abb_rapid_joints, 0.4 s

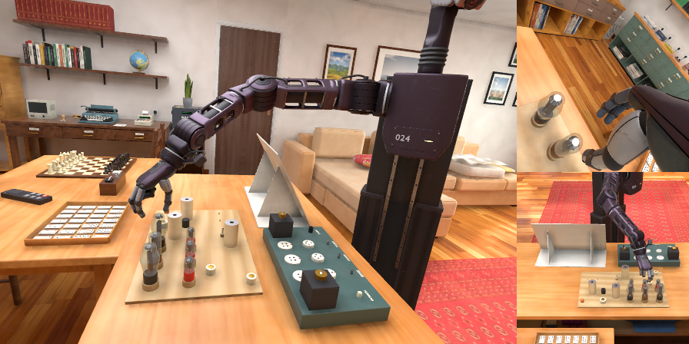R joints 92 61 -124 57 89 -30 32, 574 -525 964, -1 1 -100, 90 -43 -2, 43, tips 12 11 104, 20 67 105, 5 68 105, -8 33 55, -17 33 50. Torso joints 754. Base. Camera 1006 -31 1259, -85 -44 -28, -48 87 8
MoveAbsJ [92.0,61.1,-123.7,57.2,89.0,-30.2,31.5], vmax, fine, tool0;
g_MoveTo 43.3;
Set_thumb [12.3,11.5,104.3];
Set_index [20.4,67.1,104.8];
Set_middle [4.8,67.6,105.2];
Set_ring [-8.0,33.4,55.2];
Set_little [-17.4,32.6,50.1];
Set_torso [754.4];
Set_base [0.0,0.0,0.0];

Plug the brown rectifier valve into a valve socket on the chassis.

MoveAbsJ [92.4,61.3,-123.2,57.5,88.5,-31.0,31.5], vmax, fine, tool0;
Set_thumb [12.4,11.2,104.3];
Set_index [20.4,67.3,104.9];
Set_middle [4.8,67.7,105.2];
Set_little [-17.2,32.5,50.2];
Set_torso [721.1];
